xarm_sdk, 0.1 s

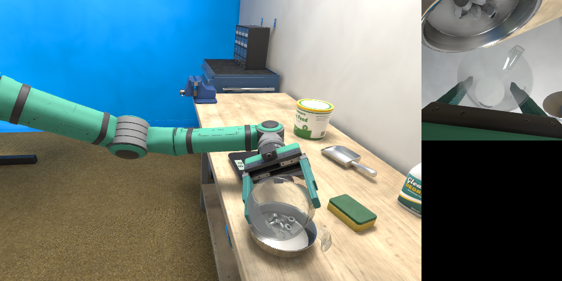R 720 -194 144, -27 -96 -5, 85 -26 46, 109. Camera 532 -536 454, 14 89 -44, 99 -14 3
arm.set_servo_cartesian([720.5, -193.8, 143.8, 96.6, 62.4, -9.7])
arm.set_gripper_position(727)

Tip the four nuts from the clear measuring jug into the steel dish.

arm.set_servo_cartesian([721.9, -173.1, 158.1, 104.1, 60.3, -3.0])
arm.set_gripper_position(662)
